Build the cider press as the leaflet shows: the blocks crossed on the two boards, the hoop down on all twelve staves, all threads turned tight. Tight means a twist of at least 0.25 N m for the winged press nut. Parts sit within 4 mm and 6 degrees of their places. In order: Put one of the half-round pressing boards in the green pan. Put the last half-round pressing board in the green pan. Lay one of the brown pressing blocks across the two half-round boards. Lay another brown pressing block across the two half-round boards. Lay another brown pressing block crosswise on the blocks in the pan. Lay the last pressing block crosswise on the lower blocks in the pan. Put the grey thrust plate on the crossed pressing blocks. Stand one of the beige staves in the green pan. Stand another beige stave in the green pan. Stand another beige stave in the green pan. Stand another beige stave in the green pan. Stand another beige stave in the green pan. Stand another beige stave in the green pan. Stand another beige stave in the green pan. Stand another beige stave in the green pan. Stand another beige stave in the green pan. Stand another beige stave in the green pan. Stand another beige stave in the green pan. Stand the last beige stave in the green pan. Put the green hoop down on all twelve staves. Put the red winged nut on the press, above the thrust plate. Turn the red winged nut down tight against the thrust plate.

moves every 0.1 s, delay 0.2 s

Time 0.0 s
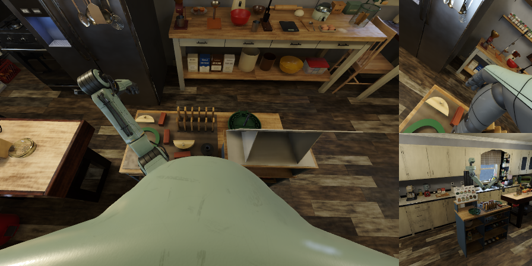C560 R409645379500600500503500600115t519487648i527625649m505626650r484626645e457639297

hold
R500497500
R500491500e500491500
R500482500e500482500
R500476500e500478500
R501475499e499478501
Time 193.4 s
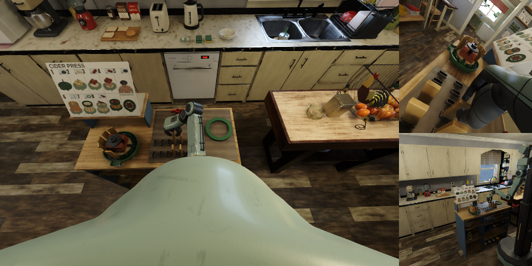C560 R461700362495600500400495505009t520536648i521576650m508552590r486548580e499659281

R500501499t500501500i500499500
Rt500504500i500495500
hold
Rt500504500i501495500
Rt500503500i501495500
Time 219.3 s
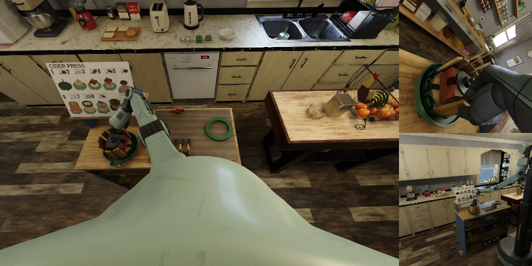C560 R383696369467594514440491420000t519543648i522566650m508554576r486551567e459622317

Rt501503499i501497499
R500500500t500499500i500501500
hold
Rt500499500i500501500
Rt500499500
R500497500t500497500i499503500
R500486500t500493500i498509499m500499503r500499503
R501476500i499508499m500498505r500499506
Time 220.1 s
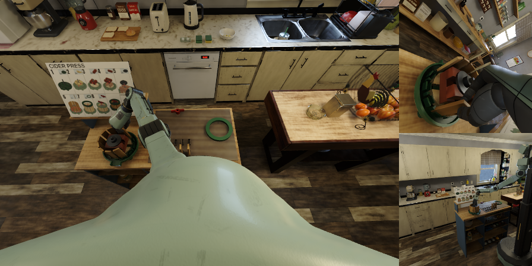C560 R383696369467594514440491420001t519541649i522569651m508554576r486551567e459622317

R507477497500502500500t500497500m500499509r500499507
R514482494500505499500m500501506r500499507
R518486493499506499500t501502500m500500504r500499506
R521488493499507499500m499500503r500498505
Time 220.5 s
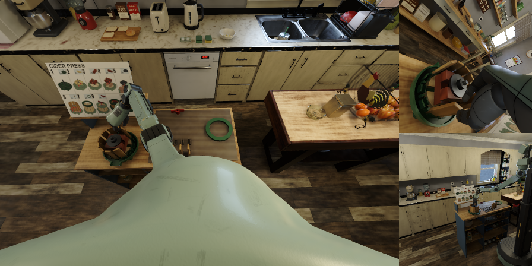C560 R385688369468594514439491421011t519535649i521576650m508552581r486550573e461627314

R528496490498510498500m499500503r500499503
R535502486498512498500
R540504484498514498500m500500503
R545504483498516498500
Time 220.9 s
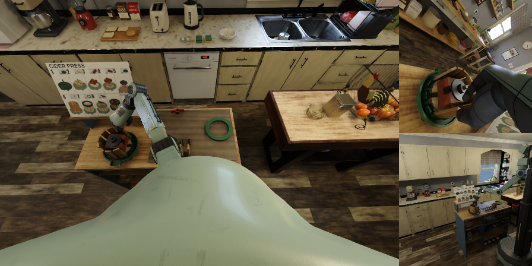C560 R394683365472594517430492429009t519536648i521577650m508553586r486548579e469639305

R548505482497517498500
R549505481497518497500m500500501
R549505482497518497500
R550505482496517498500
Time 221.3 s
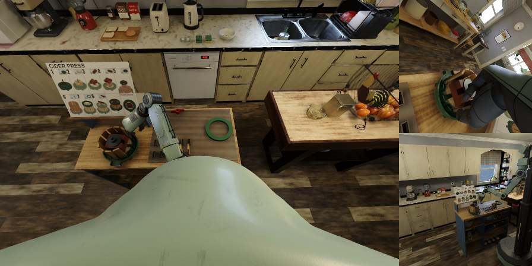C560 R413685358478595520415492447009t520536648i521577650m508553589r486548579e482653290

R551505481496517498500
R550505481497518498500
R550506482497518498500
R550506482496518498500
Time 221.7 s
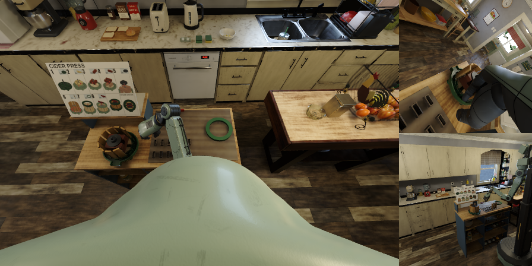C560 R436687350486597520404492472009t520536648i521577650m508552589r486548580e494661274

R543507485496516498500
R532510489497512498500
R519510493498507499500
R508506497
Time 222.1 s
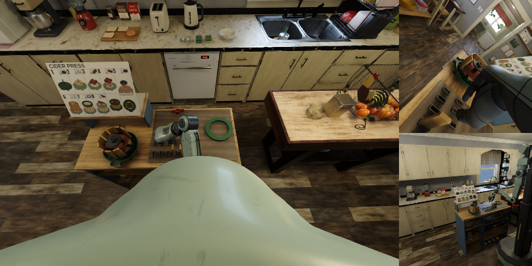C560 R456689342493598518400493498009t520536648i521577650m508552589r486548580e500664258

hold
hold
R500500500500500499500
R500500500
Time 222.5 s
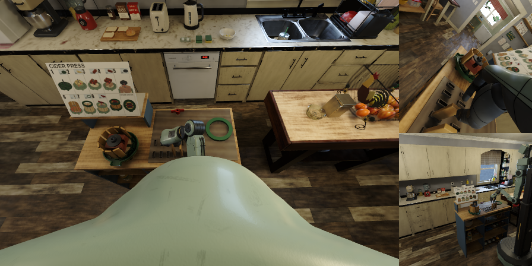C560 R462692340494598517400493504009t520536648i521577650m508552589r486548580e501665253

hold
R500505500
R500513500
R500518500
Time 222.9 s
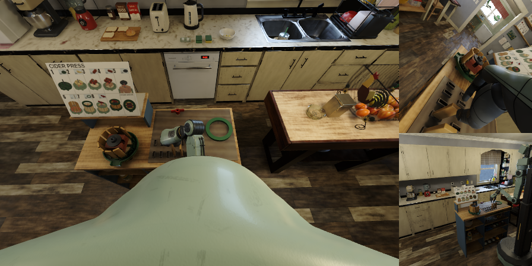C560 R462692340495598517400494504009t520536648i521577650m508552589r486548580e501665253

R500519500
R500514500
R500506500
hold
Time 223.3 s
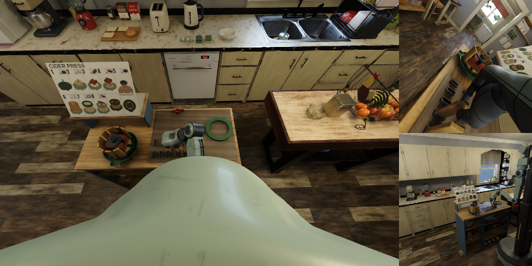C560 R462698340495598517400494504009t520536648i521577650m508552589r486548580e501665251

hold
R500500500t500501500
R500501500t500504500i500497500
hold
Rt500504500i500497500
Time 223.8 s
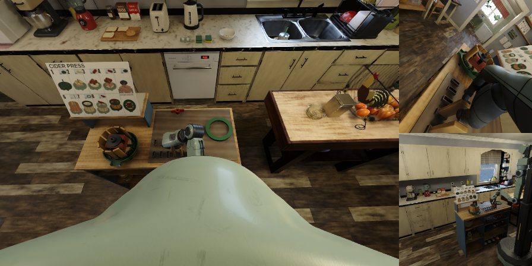C560 R461700340495598517400494504009t520537648i521577650m508552589r486548580e501665251

Rt500504500i500497500
Ri500497500
Rt500504500i500497500
Rt499504500i500496500
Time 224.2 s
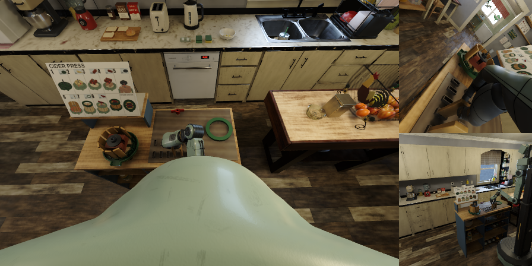C560 R461700340495598517400494504002t520542649i521573650m508553589r486548580e501665251

hold
Rt500500499i500499500
Rt501504498i501496498m500500499r500500499
R500498500t501508497i501492497m500500496r500500496
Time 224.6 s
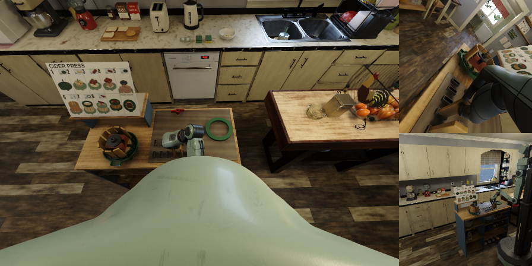C560 R461700340495598517400494504000t519544649i521571650m508553589r486548580e501665251

R499487500t501510497i501491497
R495476502500499500500m500500496r500500496
R479477507500496500500m500500496r500500497
R462484512500493500500m500500496r500500497
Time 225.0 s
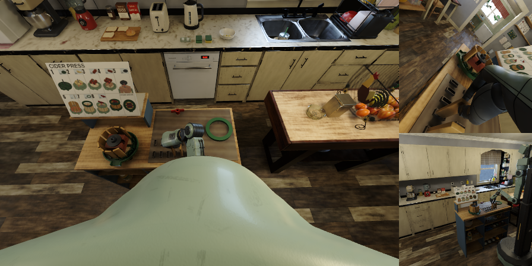C560 R461696340495598517400494504000t520545648i522570649m508553586r486548576e501665251

R453489515500491500500m500500496r500501497
R450493515500491501500
R449494515499491501500m500500496r500501497
R450494515500491501500
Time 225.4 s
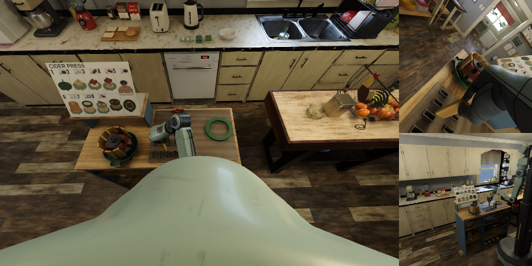C560 R445690345494598517400495493000t520545648i522570650m508553581r486549572e498663262

R450494515500490501500m500500497r500501497
R450494515500490501500m500501497
R449494516500491501500
R449495516500491501500r500501499
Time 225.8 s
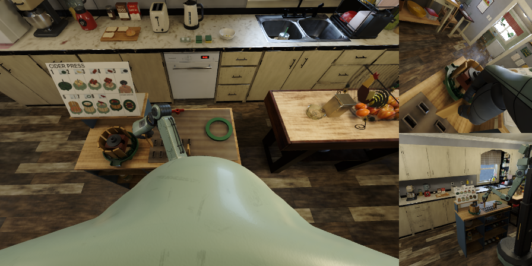C560 R422687352492599515402495479000t520545648i522570650m508553578r486550569e489659278

R450494515500491502500
R453495515500492502500
R462500512501493501500
R473505508501495501500
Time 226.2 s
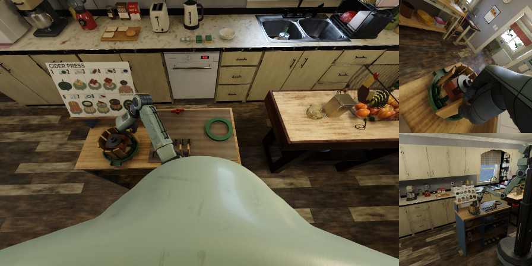C560 R400685359489599513406494466000t520545648i522570650m508554576r486551568e476650292

R487504504
R497501501
R501500500
hold
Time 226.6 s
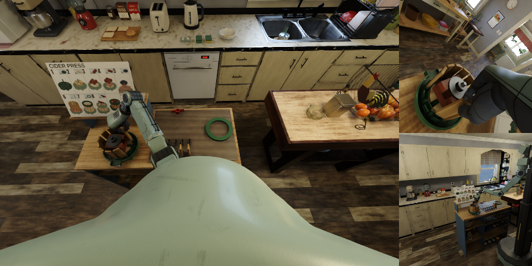C560 R390686362488599512408494460000t520545648i522570650m508554576r486551568e468643299

hold
hold
hold
R500501501
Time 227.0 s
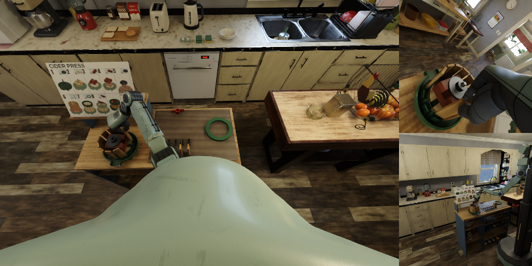C560 R390686362487598513408493460000t520545648i522570650m508554576r486551568e468643299

Rt502509497
hold
hold
R501504499
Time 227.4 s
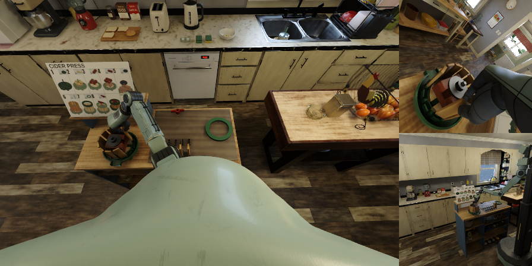C560 R390687362487598513408493460000t520545648i522570650m508554576r486551568e468643299

R502508499500500501500
R502513500
R501515500
R500515500
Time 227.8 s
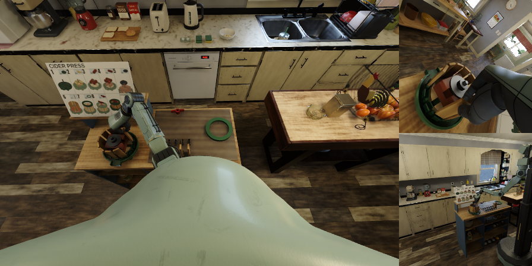C560 R391689362487598513408493460000t520546648i522570650m508554576r486551568e469644299

R500514500
R500509500
hold
hold
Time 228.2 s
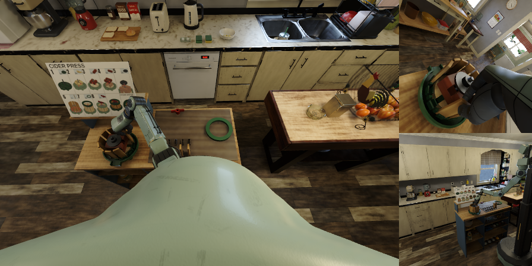C560 R391696362487598512408493460000t520546648i522570650m508554576r486551568e469644298

hold
R500500500t501506498i501494498
R500499500t500502499i500498499
Rt500499500i500501500
hold
Rt500499500i500501500
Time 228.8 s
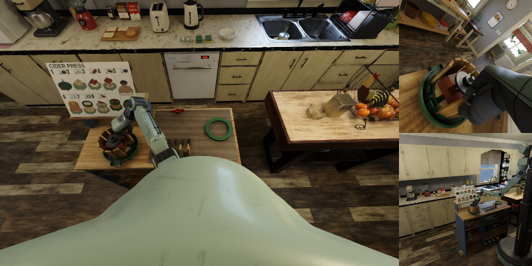C560 R391696362487598513408493460000t520545648i521570650m508554576r486551568e469644298

R500498500i500501500
R501487500t500497500i499503500
R505477499499501500500t500497500i499504500
R520476495499504500500t500496500m500500502r500499502
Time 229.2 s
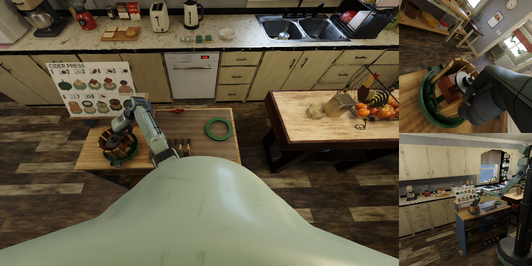C560 R391695362486598513408493460000t520543648i521572650m508554576r486551568e469644298

R536482490500506500500t500496500m500501505r500498506
R546491487500507500500t500496500m500499508r500499506
R550499486500507499500m500496507r500499507
R551503486499507499500t500498501m500499507r500499506
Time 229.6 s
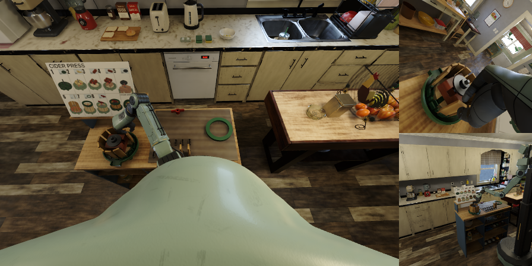C560 R399686360487598513407492465006t519540648i521576650m508554578r486550570e475649294

R551504487499508499500m500500506r500499505
R551504487500508499500
R551504486500508499500
R551504486499508499500r500500501
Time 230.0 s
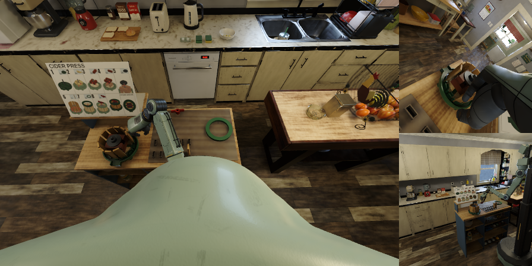C560 R421686354488598515403492476009t519536649i521576650m508552587r486549578e487657282

R551504486499508499500
R551504487500508498500
R551504487500508498500
R551504486499507499500
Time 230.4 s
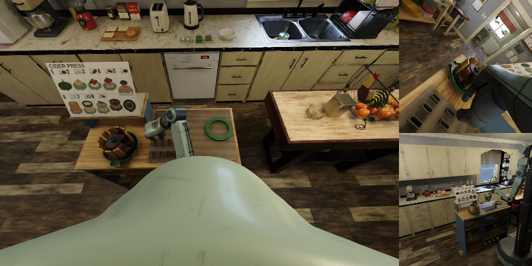C560 R443687348490598517401492488009t519536649i521576650m508552589r486549580e496662269

R550505486499507499500
R540508490499506498500m500500501
R527511493499504498500
R514508497500503499500
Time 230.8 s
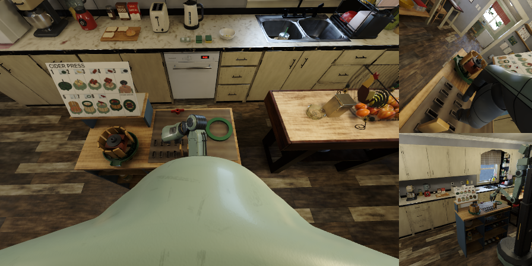C560 R465688342493598518400493500009t519536649i521576650m508552589r486549580e501664257

R504504499500501499500
hold
R500500500
hold
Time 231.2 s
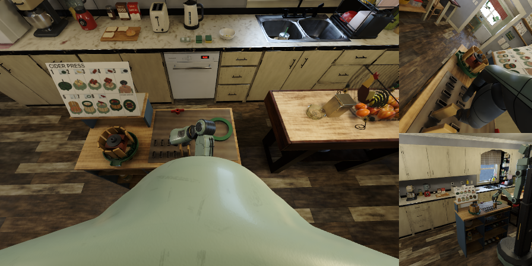C560 R473691340494598518400493504009t519536649i521576650m508552590r486549580e502665253

hold
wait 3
R501508500
R501517500
R500520499
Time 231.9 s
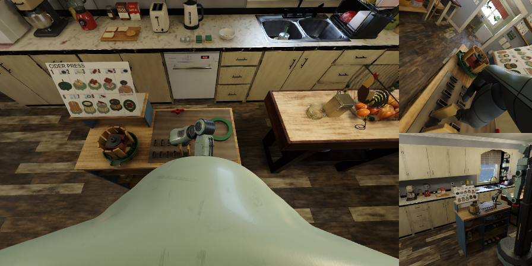C560 R473691340495598517400494504009t519536649i521576650m508552590r486549580e502665254

R500517499
R500510499
R500503500
hold
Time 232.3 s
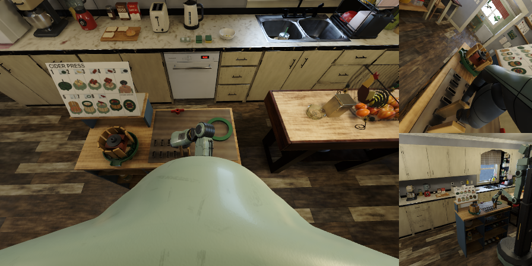C560 R473699340495598517400494503009t519536649i521576650m508552590r486549580e502665251

hold
R500501500t500504500i500498501
Rt500506500i500497501
Ri500496500
Rt500505500i501493500
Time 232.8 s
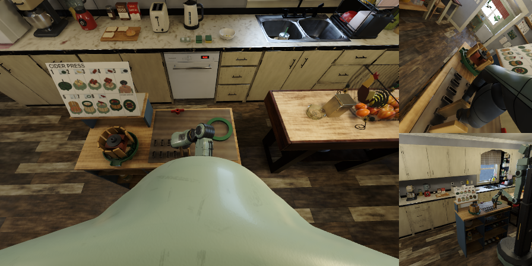C560 R473700340495598517400494504007t519538649i521575650m508552590r486549580e502665251

Rt500505500i501493500
Rt500505500i501494500
Rt500502499i500497499
Rt501506497i501493497m500500498r500500499
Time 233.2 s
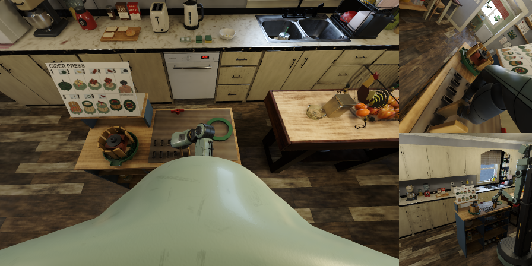C560 R473700340495598517400494504000t519543649i521569651m508552590r486549580e502665251

Rt501510496i502489496m500499496r500500496
R500498500t501512496i502489496
R499487500m500500496r500500496
R495477500500501500500t501511497m500500496r500500497
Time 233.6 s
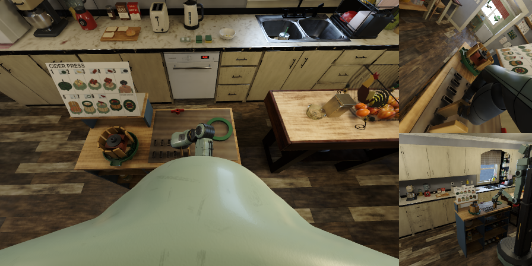C560 R473700340495598517400494504000t519544648i522568650m508552587r486549577e502665251

R479477500500505500500m500500496r500500497
R462483500500508500500m500500496r500500497
R452490500500509500500m500500496r500501497
R449494500500510501500
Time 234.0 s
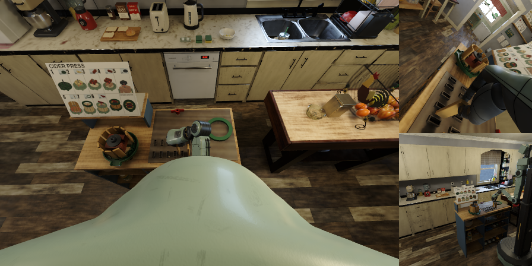C560 R467692340496598518401494509000t519544648i522568650m508552582r486549573e501665252

R449495500500511501500m500500496r500501497
R449495500501511501500
R448495501501511501500m500501498r500501497
R448495500501510501500
